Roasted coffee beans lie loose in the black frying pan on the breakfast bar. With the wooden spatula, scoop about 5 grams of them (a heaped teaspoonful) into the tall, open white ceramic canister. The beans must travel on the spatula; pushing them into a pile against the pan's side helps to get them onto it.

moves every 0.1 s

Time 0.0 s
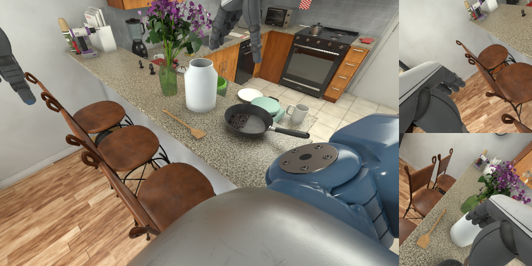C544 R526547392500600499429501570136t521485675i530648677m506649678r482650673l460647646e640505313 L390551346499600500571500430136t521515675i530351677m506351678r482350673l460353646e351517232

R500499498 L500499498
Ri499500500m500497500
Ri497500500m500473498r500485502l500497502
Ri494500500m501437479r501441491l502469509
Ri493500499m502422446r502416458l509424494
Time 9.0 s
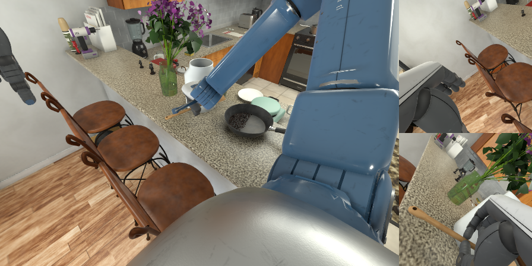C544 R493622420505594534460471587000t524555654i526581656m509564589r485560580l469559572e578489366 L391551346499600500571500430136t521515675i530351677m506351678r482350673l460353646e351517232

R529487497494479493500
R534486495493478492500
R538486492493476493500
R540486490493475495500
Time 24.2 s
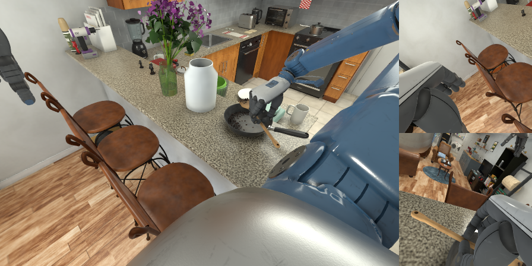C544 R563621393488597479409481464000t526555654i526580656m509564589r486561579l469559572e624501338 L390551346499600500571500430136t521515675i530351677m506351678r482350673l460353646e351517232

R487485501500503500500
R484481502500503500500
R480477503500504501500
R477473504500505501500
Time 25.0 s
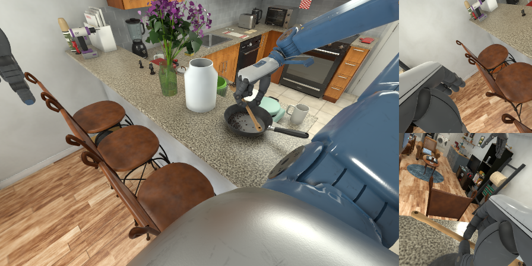C544 R544602397485597480405481476000t526555654i526580656m509564589r486561579l469559572e620493335 L390551346499600500571500430136t521515675i530351677m506351678r482350673l460353646e351517232

R467467508500507501500
R468468509500507501500
R467470510500507501500
R466472512500507501500
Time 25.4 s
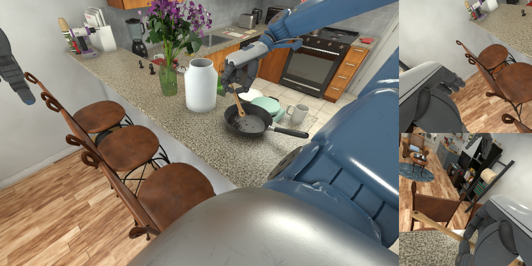C544 R530589402484597481403481485000t526555654i526580656m509564589r486561579l469559572e616488336 L390551346499600500571500430136t521515675i530351677m506351678r482350673l460353646e351517232

R465476515499507501500
R465480517499507501500
R465486520499508501500
R465491522499508502500
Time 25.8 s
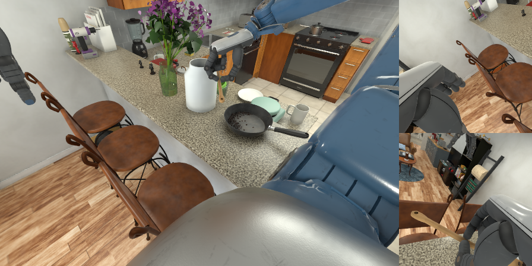C544 R516581409482596480402481495000t526555654i526580656m509564589r486561579l469559572e609486341 L391551346499600500571500430136t521515675i530351677m506351678r482350673l460353646e351517232

R469497523499507502500
R472500522499507502500t499512493
R476501520499506501500
R480501516499505501500
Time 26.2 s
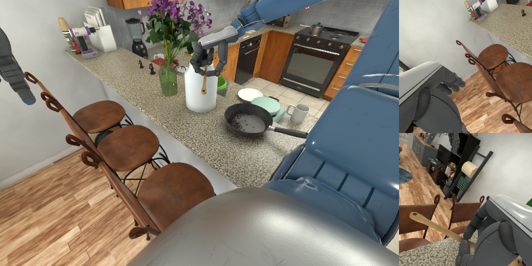C544 R503581419480596478402480504000t525555654i526580656m509564589r486561579l469559572e602487350 L391551346499600500571500430136t521515675i530351677m506351678r482350673l460353646e351517232

R484500512500504501500
R488500509501504501500
R492499505
R496499503501502501500
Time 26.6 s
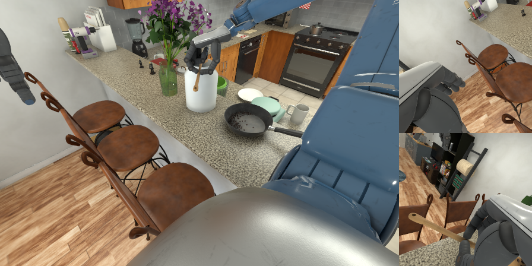C544 R498582423479595479402480509000t525555654i526580656m509564589r486561579l469559572e598488353 L391551346499600500571500430136t521515675i530351677m506351678r482350673l460353646e351517231

hold
hold
R500499498
hold
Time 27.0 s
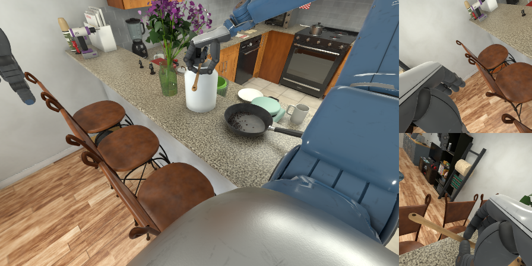C544 R497582424478595479403479510000t525555654i526580656m509564589r486561579l469559572e598489354 L391551346499600500571500430136t521515675i530351677m506351678r482350673l460353646e351517232

hold
hold
R500496498498500501500
R500494498496500503500
R501491500493501506500
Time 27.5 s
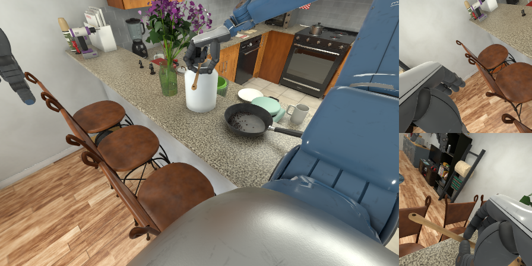C544 R497581424476594477403478510000t525555654i526580656m509564589r486561579l469559572e599490355 L391551346499600500571500430136t521515675i530351677m506351678r482350673l460353646e351517232

R501488501490501508500
R501485502487502511500
R501484503486503513500
R501484504486504515500
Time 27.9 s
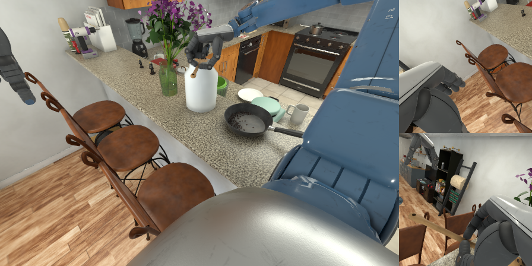C544 R497576425464587465407468516000t525555654i526580656m509564589r486561579l469559572e603499358 L391551346499600500571500430136t521515675i530351677m506351678r482350673l460353646e351517232

R501485503487504516500
R502488503489505517500
R502490503490507518500
R502491503491508519500
